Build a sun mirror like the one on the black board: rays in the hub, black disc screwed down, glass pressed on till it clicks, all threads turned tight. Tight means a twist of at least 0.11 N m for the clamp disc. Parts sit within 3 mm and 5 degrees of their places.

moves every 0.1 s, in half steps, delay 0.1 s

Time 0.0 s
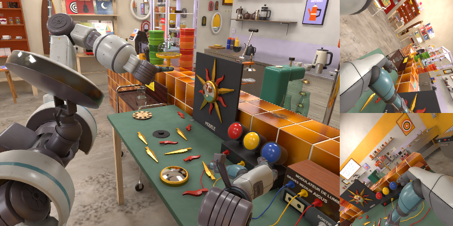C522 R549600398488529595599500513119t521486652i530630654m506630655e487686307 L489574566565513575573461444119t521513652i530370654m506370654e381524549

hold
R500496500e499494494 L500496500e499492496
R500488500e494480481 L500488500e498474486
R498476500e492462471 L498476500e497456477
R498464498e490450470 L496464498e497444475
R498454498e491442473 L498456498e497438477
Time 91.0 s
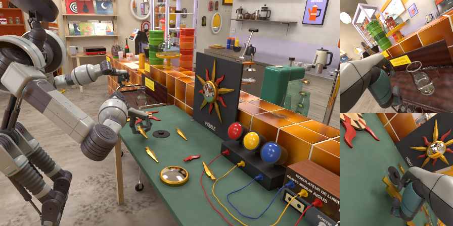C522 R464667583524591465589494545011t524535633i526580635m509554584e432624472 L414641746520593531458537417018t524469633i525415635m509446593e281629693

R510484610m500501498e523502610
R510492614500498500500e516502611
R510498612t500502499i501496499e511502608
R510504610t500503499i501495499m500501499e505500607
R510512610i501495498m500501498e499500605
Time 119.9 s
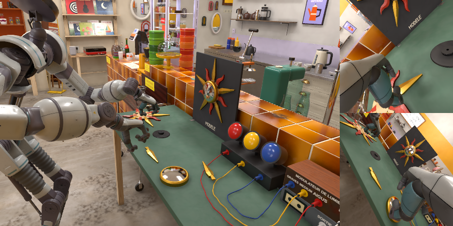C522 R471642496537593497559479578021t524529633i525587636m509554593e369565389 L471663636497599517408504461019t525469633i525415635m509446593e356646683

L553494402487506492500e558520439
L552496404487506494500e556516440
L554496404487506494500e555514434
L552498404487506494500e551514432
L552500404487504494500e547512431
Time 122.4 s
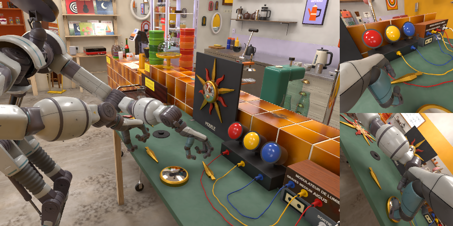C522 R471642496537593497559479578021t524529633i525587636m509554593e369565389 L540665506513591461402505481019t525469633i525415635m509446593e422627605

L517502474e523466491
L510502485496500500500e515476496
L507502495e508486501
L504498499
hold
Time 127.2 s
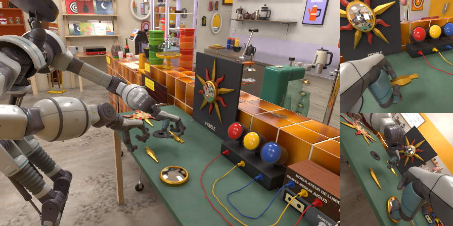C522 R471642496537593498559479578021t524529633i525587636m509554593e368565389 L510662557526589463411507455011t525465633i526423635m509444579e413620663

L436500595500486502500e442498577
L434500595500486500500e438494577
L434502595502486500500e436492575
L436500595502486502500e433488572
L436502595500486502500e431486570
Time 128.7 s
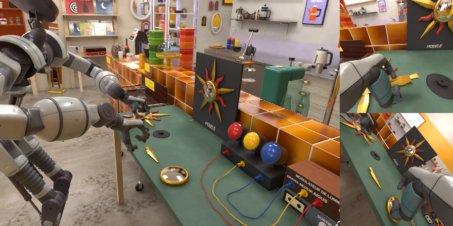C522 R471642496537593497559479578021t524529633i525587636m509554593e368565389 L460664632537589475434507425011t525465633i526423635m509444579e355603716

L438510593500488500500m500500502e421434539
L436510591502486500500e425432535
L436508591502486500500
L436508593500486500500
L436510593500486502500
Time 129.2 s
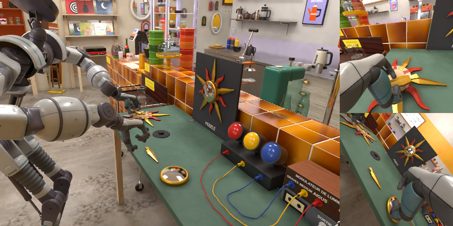C522 R471641496537593497559479578021t524529633i525587636m509554593e368565389 L444666657540589480443507418011t525465633i526422636m509444580e335585726

L440508591500486500500
L445508582502488500500
L453512571502490502500
L470518547m500501501
L485524522500496500500t501497499
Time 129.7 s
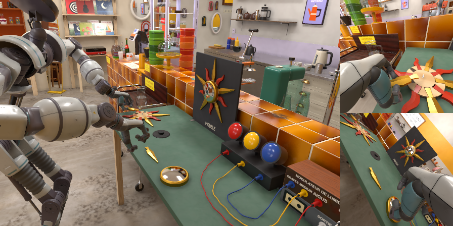C522 R471642496537593497559479578021t524529633i525587636m509554593e368565389 L429669678541590485452507412011t525465633i526422636m509444580e320567729

L495522505
L500516502
hold
hold
hold
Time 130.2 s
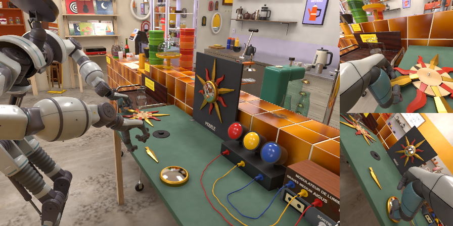C522 R471642496537593497559479578021t524529633i525587636m509554593e369565389 L428673680542590485453507412011t525465633i526422636m509445581e320567729

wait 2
L500506498496502500500
L502510496492502497500
L502516498492500497500
L500518498494500499500
L500518500
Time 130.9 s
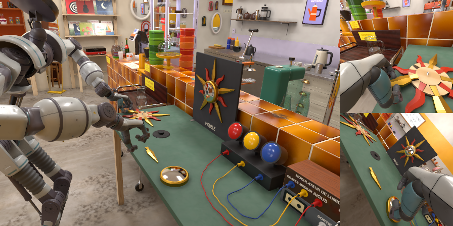C522 R471642496537593497559479578021t524529633i525587636m509554593e369565389 L429675679543588481453504412011t525465633i526422636m509445581e320567729

L500512500
L500506498
L500502498
hold
hold
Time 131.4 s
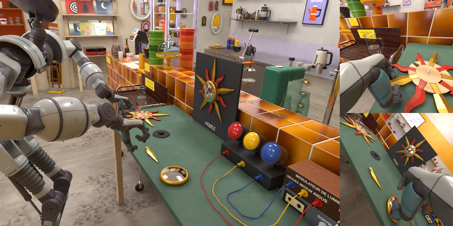C522 R471642496537593497559479578021t524529633i525587636m509554593e369565389 L429678679542588480453503412011t525465633i526422636m509445581e320569729

hold
Lt500498499i500502499
Lt500499500i500501500
Lt500501500i500499500
hold
Lt500502500i500499500
Li500499500
Lt500506500i499494500m500500501
Li499492499m500501506
Lt499502499i499495499m500500507
Lt499499500m500500508
Lt499498500m500500506
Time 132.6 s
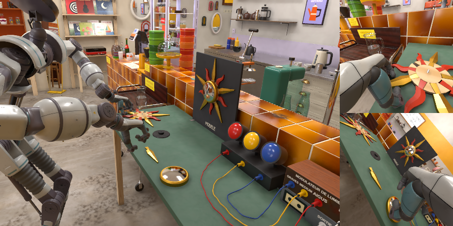C522 R471642496537593497559479578021t524529633i525587636m509554593e369565389 L429678679542588480453503412021t525471633i525414635m509446586e320569729

hold
L500492500
L500478500t500499500
L502462496500504500500m500499501
L506448487502510502500
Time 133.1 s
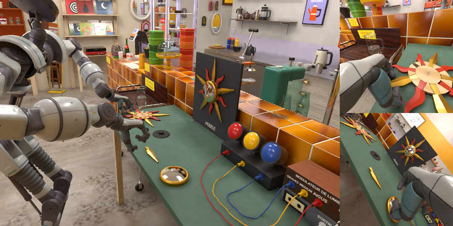C522 R471642496537593497559479578021t524529633i525587636m509554593e369565389 L429676679542588480453503412019t524470633i525414635m509446592e320567729

L513452473503520504500
L519470460503530506500
L524488451503536506500
L525494449505538507500
L525494449507538507500
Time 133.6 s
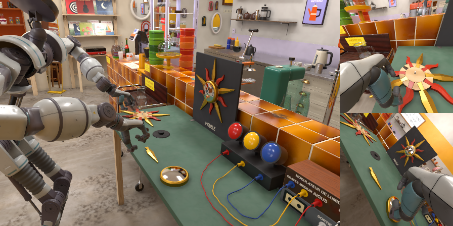C522 R471642496537593497559479578021t524529633i525587636m509554593e369565389 L432667671534590475436503423019t524469633i525414635m509445593e319563729

L525492447507538505500
L523494446505538505500
L523496446505538505500
L523494446507538505500
L523494446507538505500e529522498
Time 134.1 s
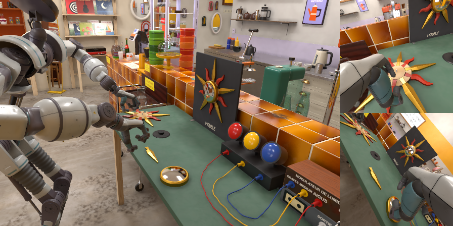C522 R471642496537593497559479578021t524529633i525587636m509554593e369565389 L437665656520594472413504450019t524469633i525414635m509445593e323569729

L523494446508538503500
L525492447508538503500
L521496446508538503500
L523494446508538501500
L523494446508538501500
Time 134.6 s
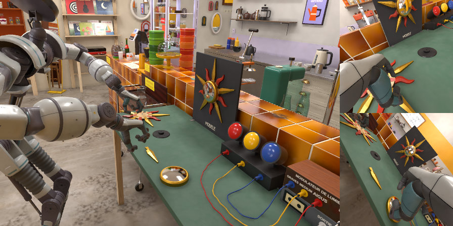C522 R471642496537593497559479578021t524529633i525587636m509554593e369565389 L443664642508596475402504483019t524469633i525414635m509445593e332577728

L523494444508538499500
L521494444508538499500
L521494444508538499500e554518489
L523494446508538499500
L521496446508538497500
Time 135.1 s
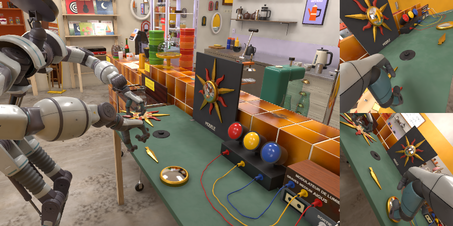C522 R471642496537593497559479578021t524529633i525587636m509554593e369565389 L449662628501598482402504518019t524469633i525414635m509445593e344584725

L521496444508538497500
L521496446508538497500
L521496446506538497500
L521496444507538495500
L519500444507538495500e559508477
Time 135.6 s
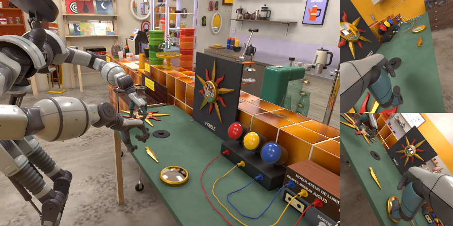C522 R471642496537593497559479578021t524529633i525587636m509554593e369565389 L454661614499600490414504551019t524469633i525414635m509445593e359589720

L519500444505538495500e559506477
L521498446505538493500e558506475
L519500446505538493500e558508473
L521498446505538493500
L519502446505538493500
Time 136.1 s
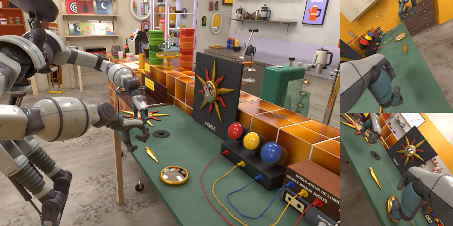C522 R471641496537593497559479578021t524529633i525587636m509554593e369565389 L460661600503600496437505578019t524469633i525414635m509445593e374591714

L519500446503538492500
L519502446503538492500
L519500446503538492500
L519502446501538490500
L519502448501538490500e549504462
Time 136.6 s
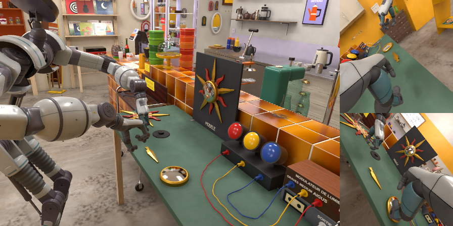C522 R471642496537593497559479578021t524529633i525587636m509554593e369565389 L465662586509600498468505595019t524469633i525414635m509445593e389593705

L519504448501538492500e549504460
L521502448499536492500e548506458
L519506448499536492500
L521504448499538490500
L519504448497538490500
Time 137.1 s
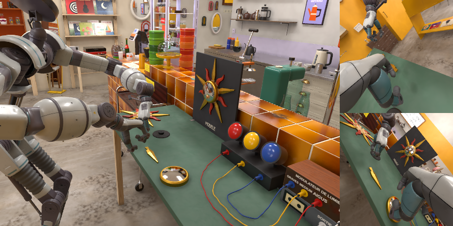C522 R471642496537593497559479578021t524529633i525587636m509554593e369565389 L470662572516598494502505600019t524469633i525414635m509445593e402595694

L519504448497538490500
L519504448497538492500
L521504448495538491500e541512445
L521504448495538491500
L520504450495538491500
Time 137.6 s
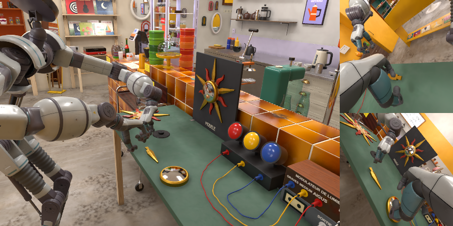C522 R471642496537593497559479578021t524529633i525587636m509554593e369565389 L475664558521597485537506593019t524469633i525414635m509445593e413600680

L520506450495536491500
L522506450495536491500
L521506448495538493500
L521504448493538493500e537506428
L523504448493536493500
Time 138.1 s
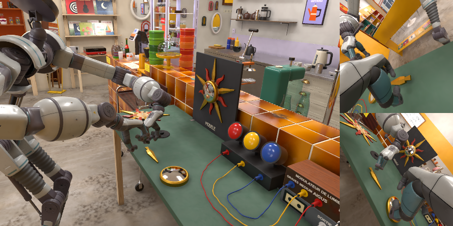C522 R471641496537593497559479578021t524529633i525587636m509554593e369565389 L481665544521594473567506574019t524469633i525414635m509445593e422604663

L520504452493534493500
L518504456493532495500
L514504466494526497500
L511504477496518498500
L508502487498510498500
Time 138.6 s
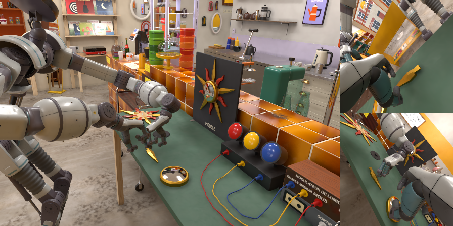C522 R471642496537593497559479578021t524529633i525587636m509554593e369565389 L486666531515591461586507550019t524469633i525414635m509445593e429606645

L505500493500506498500
L502500496
hold
hold
hold
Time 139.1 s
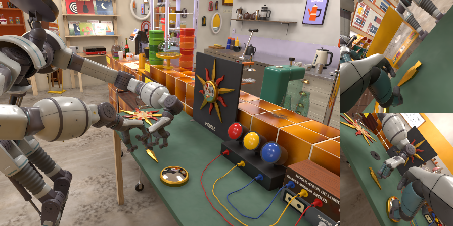C522 R471642496537593497559479578021t524529633i525587636m509554593e369565389 L487666529514591460589506545019t524469633i525414635m509445593e431606641

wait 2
L492510501500502500500
L484522502e495506507
L475538503498504500500e491516509
L475544503498504500500e487522504
L481544504e490522499
L494532501
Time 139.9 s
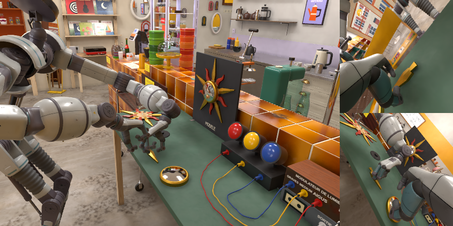C522 R471642496537593497559479578021t525529633i525587636m509554593e369565389 L482673530513590459590507543019t524469633i525414635m509445593e429609642

L500522500
L500514500
L500510500
Lt501501501
Lt502502501
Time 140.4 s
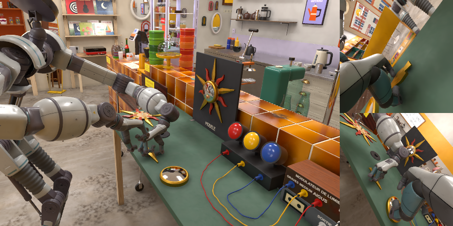C522 R470641496537593497559479578021t524529633i525587636m509554593e369565389 L482677530513590459590506543018t523468632i525414635m509445593e428611642

Lt502502502
Lt502500502i500502500
Lt501497501i500505500
Lt501496501i501505500
Li501505500
Li500505500
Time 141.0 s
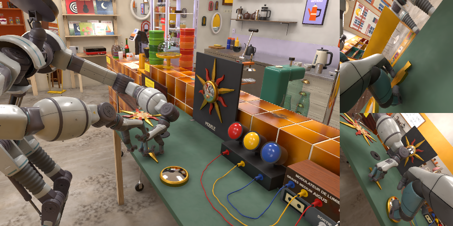C522 R470642496537593497559479578021t524529633i525587636m509554593e369565389 L482677530514590459590506543014t523467632i526418635m509445593e428610642

Lt501498501i500505500
Lt501498501i500505500
Lt501500500i500501499m500500499
L500508500t502497499i501503498m500500496
Lt502495498i501505497
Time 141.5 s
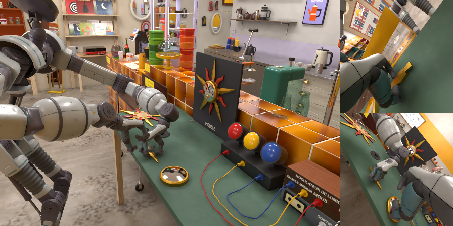C522 R470641496537593497559479578021t524529633i525587636m509554593e369565389 L482677530513590459590506543011t523465632i526422635m509445593e428611642

L500504500m500500496
L500492500t502495499i501507498m500500496
L500474502m500500496
L498450514500496500500t501496499i501505499m500500496
L496438530500488500500t500498499i500503499m500500496e496474552
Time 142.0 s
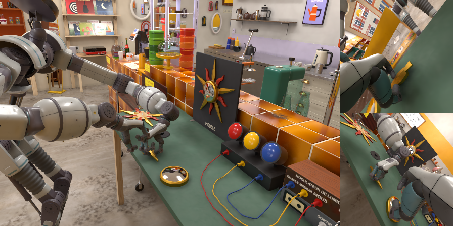C522 R471642496537593497559479578021t524529633i525587636m509554593e369565389 L482674530513590459590506543010t524464633i526423635m509445586e428610642

L493454556500476500500m500500496e477480584
L488476579500466502500t500498499m500500496e459492606
L484492593500462502500t500497499e444500614
L486494595500462500500t500498499e436498609
L487494591500462500500e433492602
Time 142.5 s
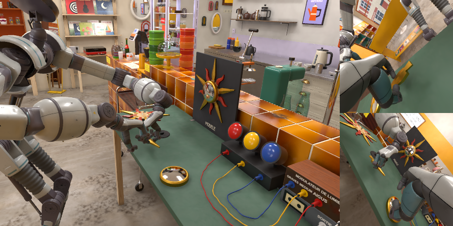C522 R471642496537593497559479578021t524529633i525587636m509554593e368565389 L479665548523590464576506565010t524464633i526422635m509445580e420606664

L485494589500460502500m500500501e431490598
L485494589500460502500e430486594
L487494591498462500500e427482588
L489492591500462500500e425478581
L487496591500460500500m500499499e426478575
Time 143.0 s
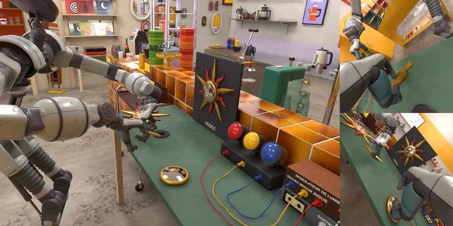C522 R471641496537593498559479578021t524529633i525587636m509554593e368565389 L476663572535590474548507588010t524464633i526422635m509445581e402602690

L485496589500462500500e425476571
L487496589500462500500t500497499i501504499e425472565
L489494589500460500500t500496498i501505498m500500499e426470559
L487500589500460500500i501506498e427472553
L489500589500462500500t500495498m500500499e428472547
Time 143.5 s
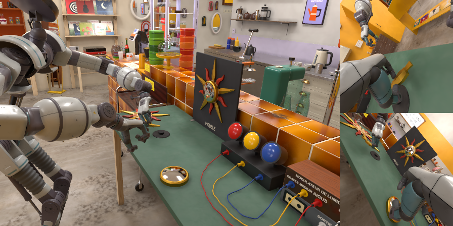C522 R471642496537593497559479578021t524529633i525587636m509554593e368565389 L473662597541590488513507599010t524464633i526422635m509444580e383595708

L489500589500462500500
L489500589502460500500t500493498i501507498m500500499
L489502589502460500500t500495498i501506498
L489502589500460498500t500494498i501507498
L489504589500460498500i501506498
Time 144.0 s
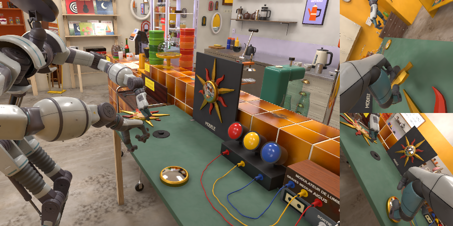C522 R471642496537593497559479578021t524529633i525587636m509554593e369565389 L471662621542590503478507597010t523464633i526423635m509444579e364589719

L489504589502460500500t501495498
L491504590502460500500t501496499i501505498
L491504590502460500500t501497499i501504498
L489506589500460498500t501496499i501505498
L491506592500460498500t501495498
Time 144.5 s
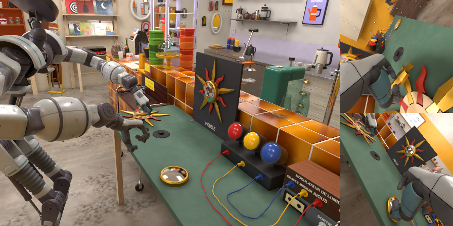C522 R471642496537593497559479578021t524529633i525587636m509554593e369565389 L468663645538591518444507583010t523464633i526423636m509444579e348584724

L491508592502460500500
L491508590502460500500
L491508590502460498500t501494498i501506498
L491508590502460498500i501507497
L491506590500460500500t501493497
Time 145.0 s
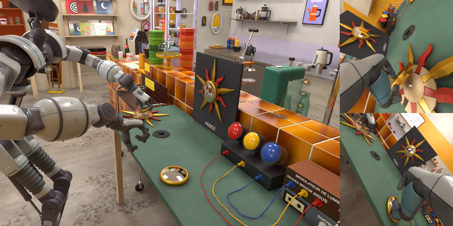C522 R471642496537593497559479578021t524529633i525587636m509554593e369565389 L465665670530590531419507558010t523464633i526423636m509444579e337580727

L491508590500460500500e485482504
L491508590502462500500
L494506582502466500500
L496508568502470500500
L497518544502480500500
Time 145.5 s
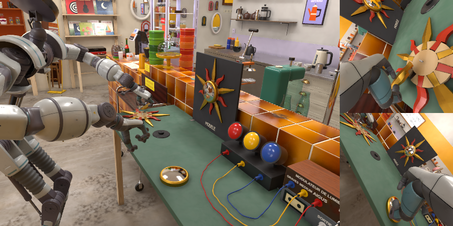C522 R471642496537593497559479578021t524529633i525587636m509554593e369565389 L462667693517591538404507528010t523464633i526423636m509444579e332576728

L497526522502490500500
L499522508t500495498i501506497
L500514502500498498500t500497499i501504498
Li501503499m500500501
L498504498m500500502
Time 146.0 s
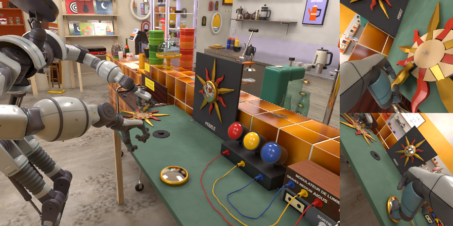C522 R471642496537593497559479578021t524529633i525587636m509554593e369565389 L462672698515590540402507520010t523464633i526423635m509444579e332578727

hold
Lm500501502
hold
hold
L502506500500498498500
L504512502499494496500
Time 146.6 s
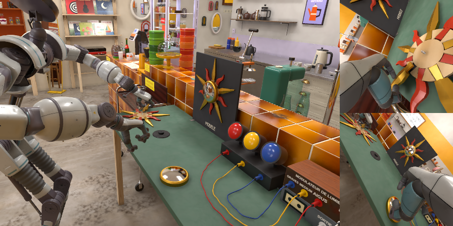C522 R471642496537593497559479578021t524529633i525587636m509554593e369565389 L462673697515590540402507520010t523464633i527422636m509445581e332578727

L504518502
L502518502
L500516500
L500510498
L500504498
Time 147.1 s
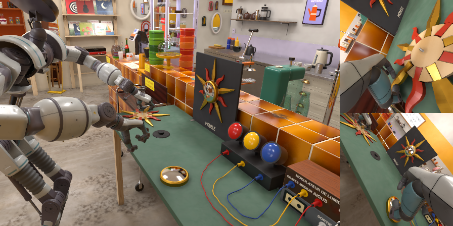C522 R471642496537593497559479578021t524529633i525587636m509554593e369565389 L462677698516590540402509518010t523464633i527422636m509445581e333581727

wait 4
Lt500499499i500502499
Lt499500500i500501500
Lt500501500i500499500
hold
Lt500501500i500499500
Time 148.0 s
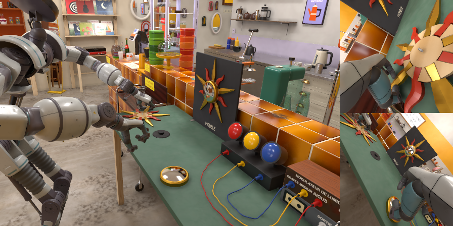C522 R471642496537593497559479578021t524529633i525587636m509554593e369565389 L462677697516590540402509518011t523465633i527422636m509445581e333581727

Lt500502500i500499500
Lt500506500i499494500m500500501
Lt501509501i499490499m500501506
Lt501506500m500500507
Lt501502500i499496499m500500508
Lm500500506
